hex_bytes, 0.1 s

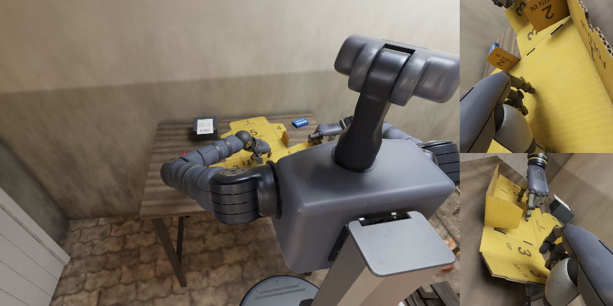R 362 822 893, -35 94 1, -93 -35 6, 29, tips 16 16 107, 16 77 108, 6 43 74, -10 40 66, -22 39 59. L 103 858 853, -10 97 20, -87 1 -49, 63, tips 12 7 123, 15 -99 125, 6 -44 74, -10 -40 66, -22 -39 60. Base. Camera 873, -3 69 73, 100 4 0

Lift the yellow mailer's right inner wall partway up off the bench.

84F86479B7827F37F6B378008008008008008008008008008008008008008008008008008008008008005B4800800800800800800800800800800800800800800800800800800
